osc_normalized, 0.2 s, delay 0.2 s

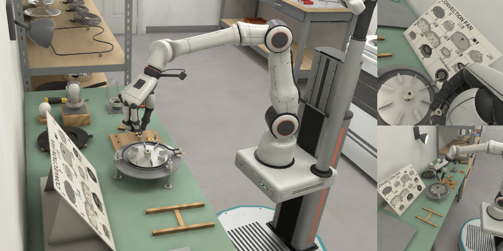R 621 -131 154, -2 1 -100, 93 36 -1, 5, tips 21 51 176, 34 77 178, 9 78 178, -15 61 80, -31 59 73. Base. Camera 1146 1112 919, -44 -76 -48, -88 47 8

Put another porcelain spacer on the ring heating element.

[0.205, 0.123, 0.002, -0.001, -0.012, -0.046, 1.00, 0.000, 0.000, 0.000, 0.000, 0.000, 0.000, 0.000, 0.000, 0.000, 0.000, 0.000, 0.000, 0.000, 0.000, 0.000, 0.000, 0.000, 0.000]
